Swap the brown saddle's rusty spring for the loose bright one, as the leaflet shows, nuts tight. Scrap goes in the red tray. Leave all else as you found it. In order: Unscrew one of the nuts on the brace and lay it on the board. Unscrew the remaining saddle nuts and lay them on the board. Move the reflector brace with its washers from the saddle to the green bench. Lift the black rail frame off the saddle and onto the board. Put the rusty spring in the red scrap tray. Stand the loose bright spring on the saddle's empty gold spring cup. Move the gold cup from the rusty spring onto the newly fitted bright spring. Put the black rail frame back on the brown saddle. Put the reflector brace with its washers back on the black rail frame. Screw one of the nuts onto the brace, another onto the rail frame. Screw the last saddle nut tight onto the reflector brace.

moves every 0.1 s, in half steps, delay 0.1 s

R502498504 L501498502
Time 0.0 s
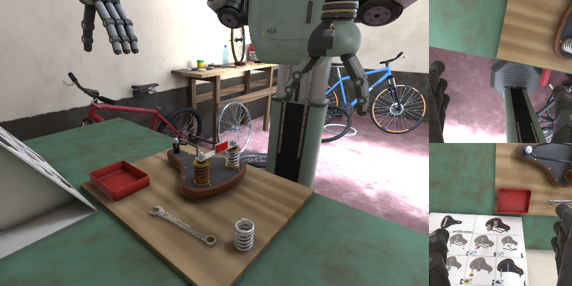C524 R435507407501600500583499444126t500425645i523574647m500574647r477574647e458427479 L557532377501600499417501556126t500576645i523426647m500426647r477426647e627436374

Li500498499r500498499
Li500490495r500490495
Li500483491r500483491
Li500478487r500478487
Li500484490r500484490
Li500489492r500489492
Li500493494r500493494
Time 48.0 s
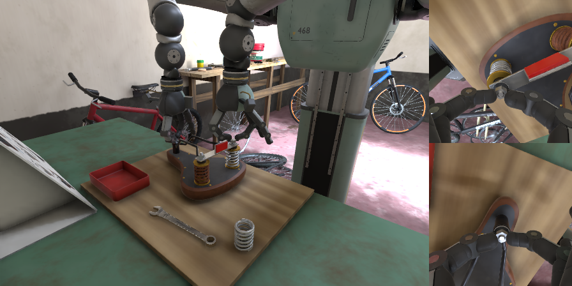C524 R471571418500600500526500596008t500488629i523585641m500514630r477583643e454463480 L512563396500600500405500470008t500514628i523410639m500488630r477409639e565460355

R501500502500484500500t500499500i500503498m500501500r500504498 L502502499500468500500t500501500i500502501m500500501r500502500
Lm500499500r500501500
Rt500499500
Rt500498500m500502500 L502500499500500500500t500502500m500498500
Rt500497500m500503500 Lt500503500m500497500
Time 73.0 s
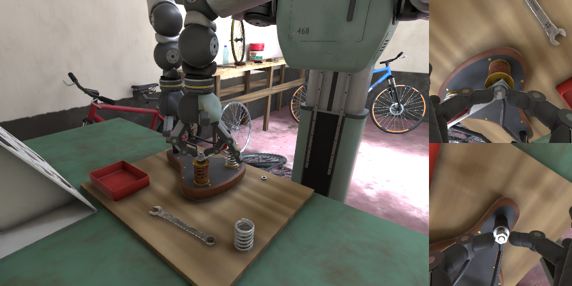C524 R471571418500600500515500599018t500483629i523587640m500518630r477587641e454463480 L493564376500600500400500491016t500518629i523413641m500484630r477414641e560468359

Ri500511492r500510493 Li500489492m500498500r500489492
R503498501500514500500i500508494 L504498500500524500500i500491493r500490493
R503498501500536500500e500500496 L504498500500570500500r500493495
R503498501499550503500t500504500i500504497m500497500r500506494 L503498501501602502500t500496500i500496496m500503500r500495496
R502496499499554503500t500501500m500499500 L503498501499610503500m500505500r500498498
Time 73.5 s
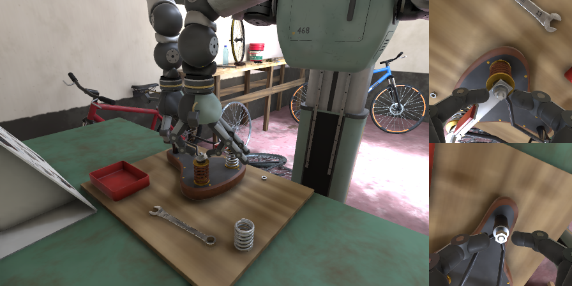C524 R471571418500600500532500595023t500479628i523600631m500520630r477598634e454463480 L493564376500600500403500525024t500521629i523399631m500480630r477398630e560466359

R503498501500556500500t500503499i500499501m500496498r500503497 L504498500499610503500
R503498501499556498500t500502500i500500499m500498500r500504496 L504498500501610502500t500499500i500499500m500502499
R503498501500556500500t500499500i500500499 L504498500500612500500t500501500m500501500
R503498501500556500500t500502499i500498501m500496499r500503497e500502496 L505498502499612503500e495480516
R502498499498554501500t500501501i500502499m500498501r500505496 L504498500499612503500t500499499i500502502m500504499r500502502
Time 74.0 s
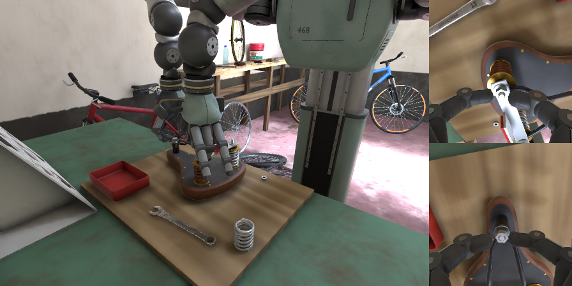C524 R471571418500600500576500566017t500482628i523601629m500517630r477598633e454465481 L493564376500600500473500596016t500518629i523397629m500484630r477397629e559457363

R504498498498554501500t500504501m500496501 L504498498501610502500t500499500i500499500m500501500r500499500e496482518
R503498501500544500500t500504501m500501501 L504498500500588500500t500496501m500504501
R503498501500524500500t500504500 L503498501500546500500t500496501m500504501
R502498499500510500500t500504500 L503498501501516502500t500496501
Rt500504500 Lt500496500m500502500
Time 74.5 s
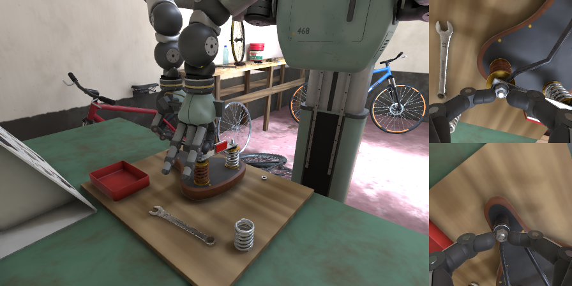C524 R471571418500600500594500534012t500486629i523603629m500516631r477601630e454466481 L493564376500600500544500590010t500515629i523398630m500488631r477398630e559452367

R504498500500496500500t500504500 L504500500500490500500t500496500m500500499
R503498501500486500500t500504500 L503500501500472500500t500499499i500500499m500504498r500500499
R503498501500472500500t500500499m500498499 L503500501500444500500t500498498i500502502m500506497r500502502
R503500501501458502500t500501498i500498502m500495498r500499500 L502500499500416500500i500503503m500507497r500503503
R504500500501448502500i500496504r500497502e502490490 L502500499499398498500i500503502r500503502
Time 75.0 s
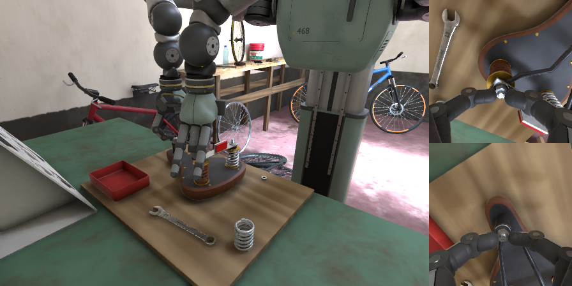C524 R471571418500600500588500547010t500488629i523603629m500516630r477602630e454466481 L493564376500600500517500599008t500514629i523401632m500488631r477401632e559454365

R504498500500446500500t500502498i500495504m500495498r500497503 L503498501501392497500i500502502r500502502
R503498501500446500500i500495504r500498501 L503500501502392499500t500497498i500502502r500502501
R501500502500446500500i500496503r500499500 L500500500500392500500i500504503r500504503
R503500501500446500500t500504498i500494505m500495498r500498501 L500500500499394498500
R503498501500446500500i500494505m500494498r500493505 L500500500499394498500t500496498i500503502m500507497r500507505
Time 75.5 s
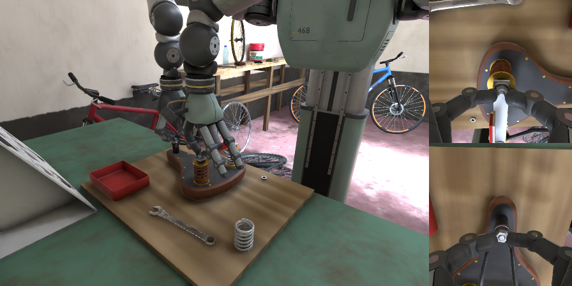C524 R471571418500600500554500584009t500488628i523597634m500514630r477595635e454464481 L493564376500600500426500567008t500514629i523405636m500489630r477405635e560462360

R503498501503448501500t500505498i500493505m500494497e503488487 L502500499500398500500t500495497m500508496r500506504
R502500499501454502500t500505497i500498502m500493497r500493504 L502500499502406499500i500498499m500509495r500506504e499514498
R502500499500466500500t500503499i500501499m500497499r500499500 L502500499502432499500t500498499i500499499m500505498r500501500
R503500501500482500500t500499500i500504497m500499500r500505497 L502500499500464500500t500501500m500501500r500496498
R503500501500506500500i500503498m500501500r500506496 L500500500500512500500m500499500
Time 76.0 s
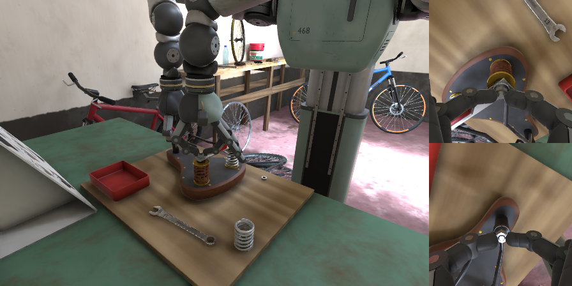C524 R471571418500600500517500599007t500488628i523592638m500513630r477589639e454462480 L493564376500600500400500494008t500514629i523410639m500489630r477412640e561467358

R503500501500534500500t500498500 L502500499498566501500
R503498501500550500500t500499500 L502500499498600501500
R503498501500556500500 L503498501499612503500t500501500r500498498
R503498501498556501500t500499500m500501500 L504498503501612502500t500503500m500498500
R502498499498554501500 L504498500501610502500r500497497
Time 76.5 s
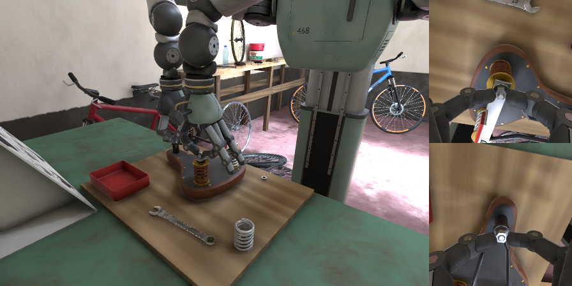C524 R471571418500600500551500586010t500487628i523594636m500514630r477594636e454464480 L493564376500600500421500561010t500515629i523409638m500487630r477408638e560463360

R502498499500554500500e500502496 L504498500499612503500t500502500r500497498
R503498501500554500500 L504498500499612503500i500496497r500493495e495480516
R504498500500554500500t500503501i500508493m500501501r500509493 L503498501501610502500t500495500i500488491m500504500r500488490
R503498501500554500500t500504501 L504498500500608500500t500494500m500505500r500490492
R503498501500544500500 L504498500498586501500
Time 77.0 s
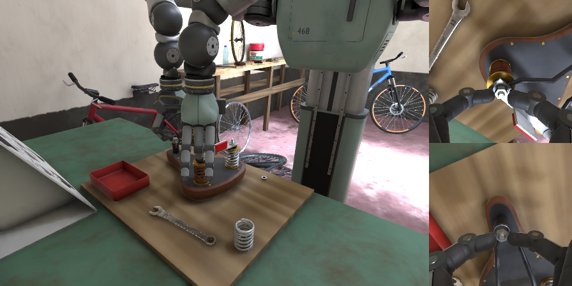C524 R471571418500600500587500550011t500487629i523596635m500515630r477598633e454465481 L493564376500600501513499599011t500516629i523403634m500487630r477403634e559455364

R503498501500524500500t500502500 L503498501501546502500t500501500m500501500
R503498501500510500500t500500499m500497499r500500501 L503500501501516502500t500499498i500499499m500505497r500500499
R504500500501504502500t500502498i500501499m500495498r500496504 L504500500500504500500i500502501r500503502
R504500500501496502500i500499500r500494505 L504500500500490500500t500497499i500503502m500506497r500505504
R503498501500486500500i500499501m500496498r500495504 L503500501500472500500i500503502m500505498r500505504
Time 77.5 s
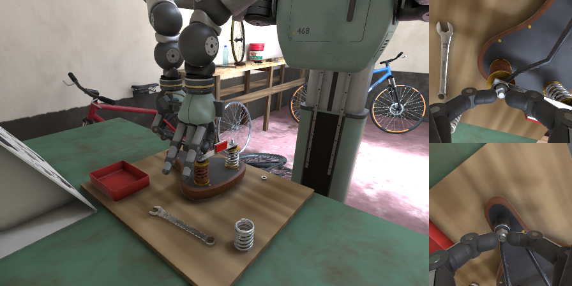C524 R471571418500600500594500535008t500489629i523598633m500514630r477601631e454466481 L493564376500600500543500590008t500514628i523401633m500489630r477400631e559452367

R503498501500472500500i500499500r500497502 L503500501500446500500t500497499i500501501r500505504
R503500501500458500500i500501499r500496503e502490495 L503500501500416500500t500496498i500499500m500506497r500506505
R503500501500448500500t500503498m500495498r500495504 L503500501500396500500i500499500m500507496r500507505
R503498501500446500500i500495504r500493505 L502500499501392497500t500495498i500501501m500508496r500507504
R503500501500446500500t500504498i500493505m500494498 L500500500501390497500i500503502m500509496r500507504
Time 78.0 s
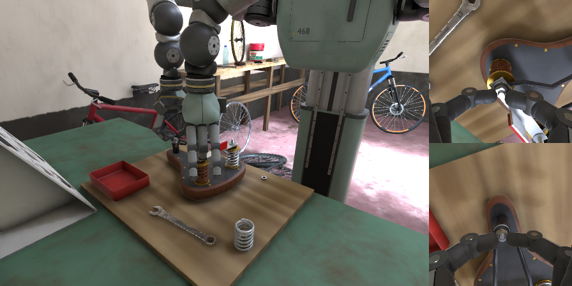C524 R471571418500600500576500565008t500489629i523596634m500514630r477594636e454465481 L493564376500600500477500597007t500514628i523405636m500489630r477408638e560456363

R503500501501446502500t500505497m500493497 L500500500500392500500t500494497i500504503m500510495r500507504
R501500502501446502500m500492497r500495503 L500500500500392500500
R501500502502448499500t500506496i500496502m500492496r500494503 L501500497499392498500i500504503r500506503
R501500502502452499500i500495503r500494504 L501500497499400498500i500503502r500507503
R501500502500454500500i500494503r500494503e501490493 L501500497500408500500e501514497
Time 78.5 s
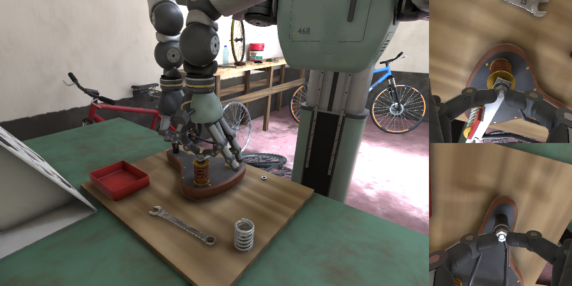C524 R471571418500600500536500593007t500489629i523588640m500513630r477586641e454464480 L493564376500600500406500533007t500514629i523410639m500489630r477417642e560465359

R501500502500466500500t500503498i500499501m500496498r500499501 L501500497502430499500t500497499i500499500m500505498r500501501
R501500502501482502500t500500501i500503498m500499500r500503498 L501500497500462500500t500501500i500497498m500501500r500496498
Rt500499500m500501500 L501500497500486500500m500499500
Rt500499500 L501500497500496500500
Rt500498500m500502500 L501500497t500502500m500498500
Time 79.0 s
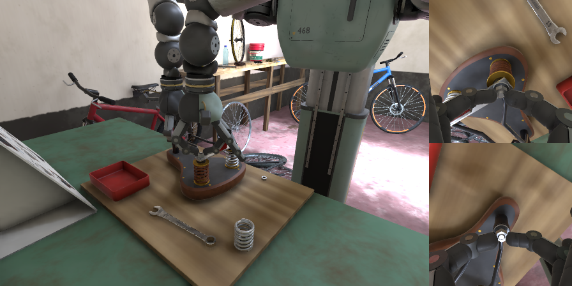C524 R471571418500600500515500599008t500488629i523588640m500514630r477586641e454462479 L493564376500600500400500491008t500514629i523409639m500488630r477417642e561467359

Rt500498500m500502500 Lt500502500
Rt500493501i500501499m500505500r500501499 Lt500505500m500494500r500498500
Rt500490501i500507495m500505500r500508495 Lt500506500i500494496m500492500r500490494
Rt500492500i500510493m500504501r500512492 Lr500486491
Rt500496500i500511492r500512492 Lm500497500r500487491
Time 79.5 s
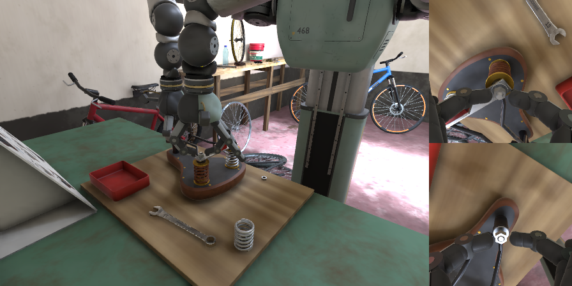C524 R471571418500600501516499599020t500481629i523591638m500518630r477591638e454462479 L493564376500600500400500491019t500519629i523407637m500482630r477412640e560467359

R502498499500506500500i500508494r500508493 L504498500500510500500i500496497r500490493
R502498499498526501500i500505496r500505496 L504498500500552500500i500496497r500494495
R503498501497544499500t500504500i500504497m500498500 L503498501498592501500t500496501i500492493m500501501r500496496
R502498504499552498500t500501500i500502498m500499500 L504498503499608503500m500504501
R501498502500556500500t500503499i500499500m500496498r500502498 L504498503501612502500m500505500e496464518
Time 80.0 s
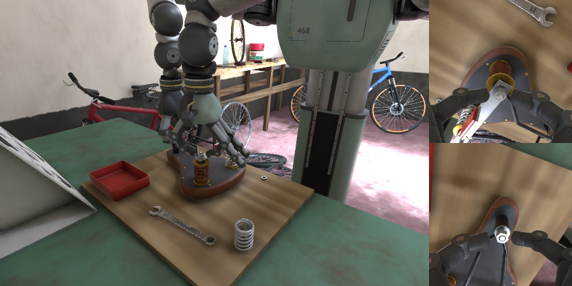C524 R471571418500600500537500593021t500480629i523602629m500519631r477600632e454463480 L493564376500600500407500536022t500520629i523401633m500480631r477401632e560465360

R502498499500556500500t500501500i500500499m500498500r500502498 L504498500501612502500t500499499i500497497m500502499r500496497
R504498498500556500500t500499500i500501499m500499500 L504498500499612503500t500497498i500499499m500505497r500498498
R504498500500554500500t500502499i500500501m500496499r500502498 L505498502499610503500t500502500i500497497m500501500r500496496e496484513
R503498501500554500500t500501500i500501500m500499500r500503497e500504496 L504498500500610500500t500500499i500498498m500503499r500499499
R503498501498556501500t500504500m500496500 L504498500500612500500t500500501i500496497m500500502r500498498e494484519
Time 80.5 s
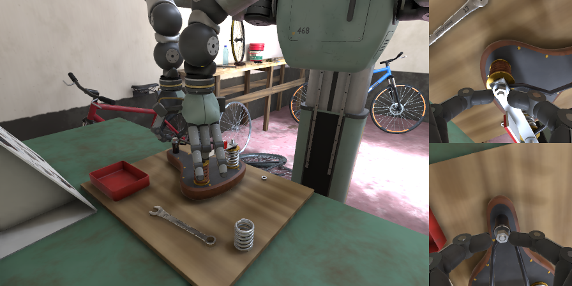C524 R471571418500600500579500561017t500481629i523603629m500516630r477599632e454465481 L493564376500600500485500599014t500517628i523401632m500485629r477399631e559456364

R503498501498550501500t500504501m500501501 L504498500501600502500t500496500m500503501
R503498501500532500500t500504500 L504500500501564502500m500504501
R502498499500514500500t500504500 L502498499498526501500t500495500m500505500
R502498499500504500500t500504500 L503498501500506500500t500496500m500501500
R503498501t500504500 L503498501500498500500t500501500m500502499
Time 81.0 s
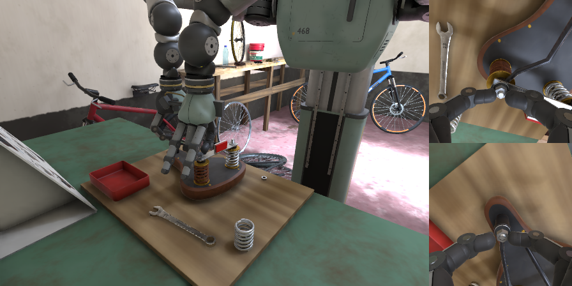C524 R471571418500600500594500534012t500486629i523603629m500516631r477599632e454467482 L493564376500600500545500589008t500514629i523398629m500488631r477398629e559452367

R503498501501492502500t500504500 L503500501500480500500t500498498i500502502m500506496r500502502
R503498501501478502500t500504500 L503500501500456500500i500505504r500504504
R503498501500462500500t500499500m500499500e503490492 L503500501500426500500i500506505m500506497r500505505
R504498500500452500500t500500498i500499501m500495498r500502498 L503498501500404500500r500506505
R504498500500446500500t500501498i500497503r500500499 L503498501500394500500i500505504r500503503
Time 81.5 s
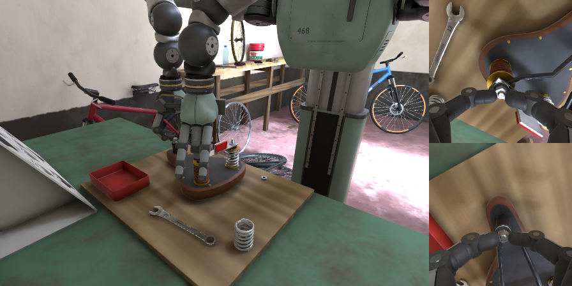C524 R471571418500600500585500552009t500489629i523603629m500516631r477599632e454465481 L493564376500600500505500600008t500514628i523402633m500489630r477401633e559454365

R503500501502446499500i500495504m500495498r500499501 L503500501500392500500t500497499i500505503
R503500501500446500500i500495504r500499501 L502500499502392499500i500505503m500506497r500502501
R503500501501446502500t500503498i500496503 L500500500502392499500t500496498i500505503m500507497
R501500502501446502500t500504498i500494504m500495498r500499501 L500500500499394498500i500506504r500502501
R501500502500446500500i500494505m500494497r500497502e502494495 L502500499499394498500
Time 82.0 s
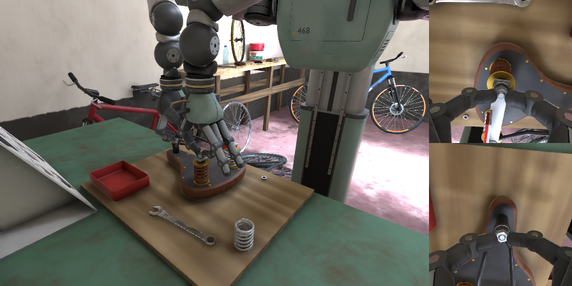C524 R471571418500600500549500587009t500488629i523597634m500515630r477597634e454464481 L493564376500600500418500558008t500514628i523409638m500489630r477409638e560463360

R501500502500452500500t500505497i500493505m500493497r500496503 L502500499500404500500t500495497i500506504m500509496r500499499
R501500502500460500500t500504498i500496502m500495498r500498501 L502500499500418500500t500496498i500503502m500506497r500498499e498506501
R501500502500476500500t500501499i500501499m500498499r500502499 L501500497502450499500t500499499i500499499m500502499r500498499
R501500502500496500500t500499500i500505496m500501500r500503498 L501500497500490500500t500501500i500496498m500499500
R501500502501524502500r500502499 L502500499500546500500
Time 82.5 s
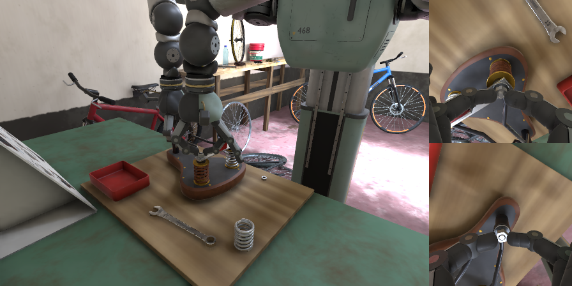C524 R471571418500600499516500599009t500488629i523591638m500514630r477594636e454463480 L493563376500600500400500493008t500514628i523414641m500488630r477411640e561467359

R501500502500546500500m500501500r500501499 L502500499498592501500t500501500
R503498501500554500500 L503498501498608501500t500501500
R503496501500554500500t500499500m500501500e499504498 L504498503501612502500t500503500m500499500
R504496500500554500500 L504498500501610502500
R504498498498554501500m500499500r500500501 L504498498499610503500t500501500m500499500
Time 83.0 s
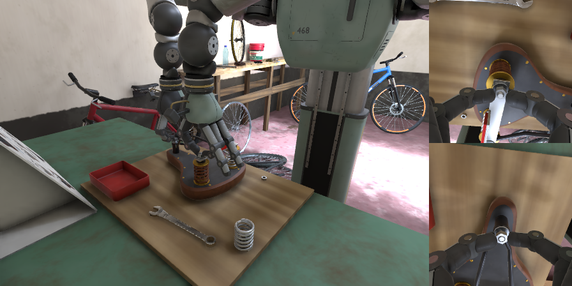C524 R471571418500600500556500583011t500487629i523595635m500515630r477596635e454464481 L493564376500600500430500571011t500516628i523410639m500487630r477410639e560461361

R502498499498554501500t500497500i500503498r500503498 L504500500498610501500i500496497m500498500r500496497e495482516
R503498501500554500500t500501500i500508494m500499501r500506495 L503498501501612502500t500498501i500487490m500502500r500488490
R503498501500554500500t500504500m500501501e500504496 L503498501501610502500t500495501m500505500
R504498498500550500500 L504498500501600502500m500505500
R502498499500534500500t500504500 L504498500500564500500t500501500m500501500
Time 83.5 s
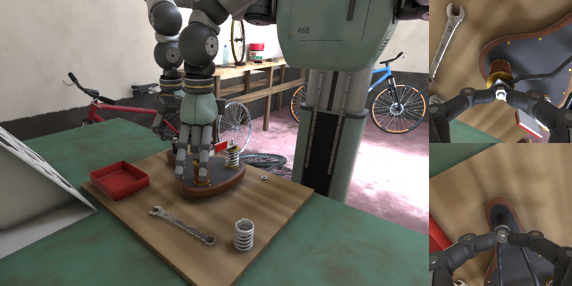C524 R471571418500600500589500545011t500487629i523602630m500515631r477601631e454466481 L492564376500600500524500597009t500515629i523399631m500488631r477400631e559453366

R503500501500514500500t500499500m500499500 L504500500500526500500t500499498m500504497r500499500
R503500501500506500500t500501498i500498501m500494497r500499500 Lt500498498i500503502m500505497r500505504
R503500501500500500500i500496503r500497502 L504500500500498500500t500497498i500504503r500506505
R503498501500490500500i500495504r500496503 L503498501500480500500t500497499i500504504r500505504
R503498501500478500500i500494505m500495498r500498501 L503498501500456500500i500506505
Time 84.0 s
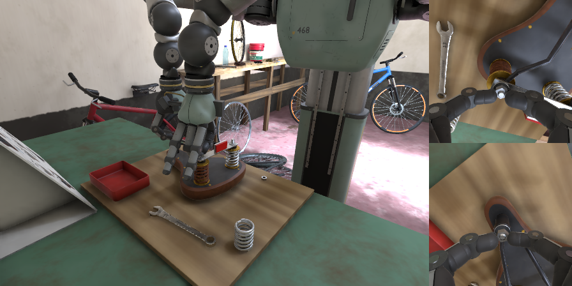C524 R471571418500600500593500536009t500488628i523600631m500515630r477597634e454466481 L493564376500600500541500591008t500514628i523401632m500489630r477405636e559451368

R503498501500464500500t500502499r500501500 L503500501500428500500i500506505r500498498
R503498501501452502500t500503499i500494505m500495498r500501499e503490492 L503500501500404500500i500504503
R503498501501446502500t500504498i500493505m500494497r500501499 L503500501500394500500
R503498501500446500500m500493497r500498502 L502498499499392498500
R501500502500446500500t500505497m500492496r500494504 L500498500499392498500i500501501
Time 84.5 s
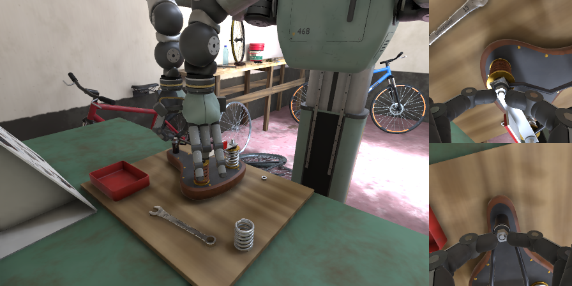C524 R471571418500600500572500569009t500488629i523592638m500515630r477594636e454465481 L493563376500600500465500594008t500514628i523407637m500489630r477408638e560457363

R501500502500448500500i500495503m500491496r500493504 L500500500500394500500
R501500502501448502500t500506497i500494503 L502500499500394500500
R501500502501448502500i500494503r500494503e501492493 L502500499502396499500t500497498i500500499m500506497r500497498
R501500502500452500500i500494503r500493504 L502500499502404499500t500496498i500499499m500507497r500498498
R501500502500460500500t500504497i500497502m500494497r500496502 L502500499499420498500t500497499i500499499m500505498r500499499e498508501
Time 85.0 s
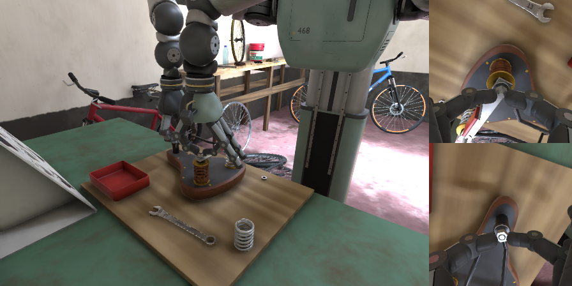C524 R471571418500600500531500595009t500488629i523584642m500514630r477586641e454463480 L493563376500600501402500522007t500514628i523408638m500489630r477408638e560465359

R501500502500476500500t500501499i500501500m500498499r500501499 L502500499499452498500t500499500i500500501m500502500
Rt500499500i500503498m500501500r500504497 L502500499500480500500t500501500m500499500r500501501
R501500502500498500500i500503498 Li500501501r500500501
Rt500499500m500502500r500503499 Lt500502500m500499500r500501501
Rt500498500m500502500 Lt500502500m500498500
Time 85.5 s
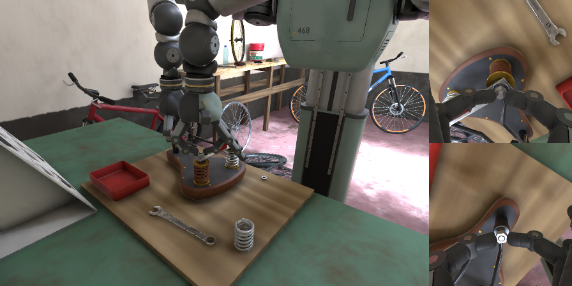C524 R471571418500600499515500599010t500487629i523585642m500515630r477586640e454463480 L493563376500600500400500491009t500514628i523408638m500488630r477407637e561467359

R503498501t500496500m500504500 Lt500504500m500496500
Rt500492500i500507496m500505500r500505497 Lt500506500i500496497m500492500r500496497
Ri500511493m500503500r500510493 Li500495496r500494495
Rt500495500i500512492r500512492 Li500492494m500496500r500491493
Ri500511492r500510492 L504498500500504500500i500493494r500492493
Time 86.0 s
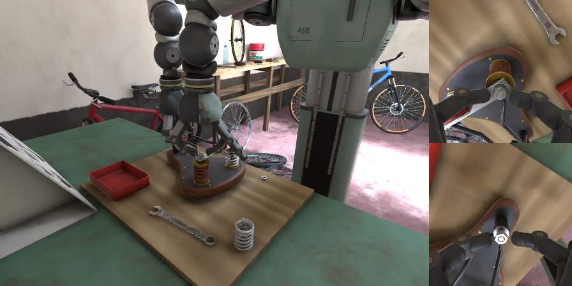C524 R471571418500600499515501599021t500480629i523592637m500519630r477594636e454463481 L493564376500600500400500491022t500520629i523405635m500481630r477406636e561467359

R503498501501506502500i500508494m500500501r500506495 L503498501500538500500i500496496m500500501
R503498501501514502500t500502501i500505495r500503497 L503498501498582501500t500497501i500496496r500495495
R503498501500520500500t500504501m500496501 L503498501499604503500t500496501m500504501
R503498501500520500500t500502500m500498499 L504498503501612502500t500499500m500501499
R503498501500518500500m500499500 L503498501500610500500t500498499i500501501m500505498r500497497
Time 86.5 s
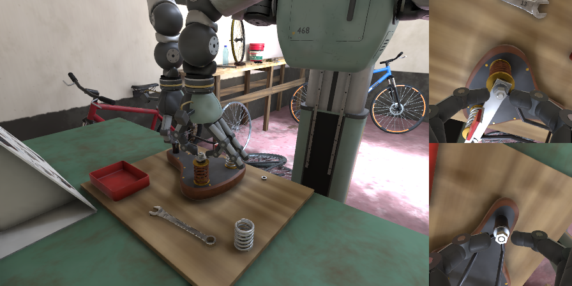C524 R471571418500600500526500597020t500481629i523599632m500518631r477599632e454463480 L493564376500600500414500550019t500518629i523398629m500481631r477402633e560463360

R502498499500518500500t500502500m500498500 L504498500498610501500t500499500i500499500m500502500r500496496
R503498501500520500500t500501499i500504497m500496499r500503498 L504498500499612503500t500500499i500500501m500502499
R504498500500520500500t500499500m500499500r500503497e502496495 L504498500501610502500t500501500i500499499m500499501e497482513
R504498500500518500500t500502500i500504496m500497500 L504498500501610502500t500498500m500503500
R502498499500518500500t500504500m500496500 L504500500501608502500t500496501m500504501
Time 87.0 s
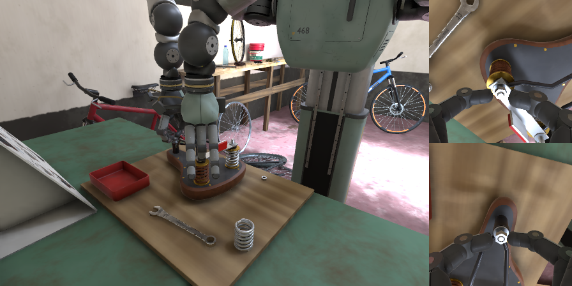C524 R471571418500600500543500590016t500482629i523601631m500515630r477601631e454463480 L493564376500600500500500600017t500518628i523398630m500484630r477402634e559455365

R503498501500516500500 L503498501500576500500i500498498
R503498501500510500500t500504500m500500501 L503498501500536500500t500496500m500505500
R502498499500506500500t500504500m500501500 L503498501500510500500t500496500m500501500
Rt500504500 Lt500496500
R502498499500498500500t500504500 L504500500500486500500t500500499m500503498
